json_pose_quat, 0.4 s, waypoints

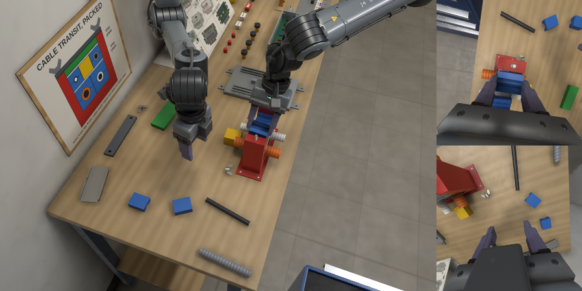R 421 -289 181, 0 0 -100, 70 -71 0, 60. L 393 -99 165, 16 -23 -96, -57 -81 10, 50. Base. Camera 925 -366 894, -56 15 -81, 27 96 0
{"right": {"position": [0.421, -0.289, 0.181], "rotation": [0.000, -0.925, -0.380, 0.000], "gripper": 0.060}, "left": {"position": [0.393, -0.099, 0.165], "rotation": [0.088, 0.945, -0.293, 0.113], "gripper": 0.050}, "base": [0.000, 0.000, 0.000]}

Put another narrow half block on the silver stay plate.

{"right": {"position": [0.420, -0.288, 0.181], "rotation": [-0.002, -0.923, -0.384, 0.000]}, "left": {"position": [0.394, -0.100, 0.154], "rotation": [0.050, 0.944, -0.299, 0.127], "gripper": 0.040}}
